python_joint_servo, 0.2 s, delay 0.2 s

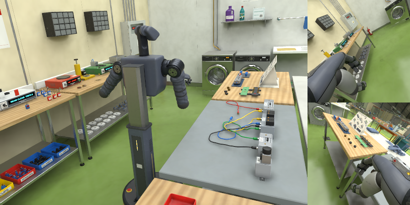R joints 21 0 -31 123 -33 -110 61, 508 -129 204, 31 6 -95, 68 -71 18, 32, tips 15 23 124, 24 70 125, 6 70 125, -10 40 66, -21 39 60. L joints 4 44 8 133 13 -89 45, 488 409 244, 33 14 -93, -81 -47 -35, 33, tips 15 -23 124, 23 -71 125, 6 -70 126, -10 -40 66, -21 -39 59. Torso joints 791. Base. Camera -1461 -869 778, 83 45 -33, 45 -89 -8
right.servo_j([0.368, 0.004, -0.534, 2.150, -0.583, -1.925, 1.061])
right.gripper.move(0.032)
right.move_thumb(0.015, 0.023, 0.124)
right.move_index(0.024, 0.070, 0.125)
right.move_middle(0.006, 0.070, 0.125)
right.move_ring(-0.010, 0.040, 0.066)
right.move_little(-0.021, 0.039, 0.060)
left.servo_j([0.076, 0.774, 0.134, 2.314, 0.222, -1.545, 0.793])
left.gripper.move(0.033)
left.move_thumb(0.015, -0.023, 0.124)
left.move_index(0.023, -0.071, 0.125)
left.move_middle(0.006, -0.070, 0.126)
left.move_ring(-0.010, -0.040, 0.066)
left.move_little(-0.021, -0.039, 0.059)
torso.move(0.791)
base.move(0.000, 0.000, 0.000)

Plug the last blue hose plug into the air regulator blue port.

right.servo_j([0.370, 0.003, -0.530, 2.142, -0.579, -1.921, 1.061])
right.move_little(-0.021, 0.039, 0.059)
left.servo_j([0.083, 0.773, 0.126, 2.306, 0.220, -1.544, 0.792])
left.gripper.move(0.032)
left.move_index(0.024, -0.071, 0.125)
left.move_little(-0.022, -0.039, 0.059)
base.move(-0.057, 0.000, 0.000)
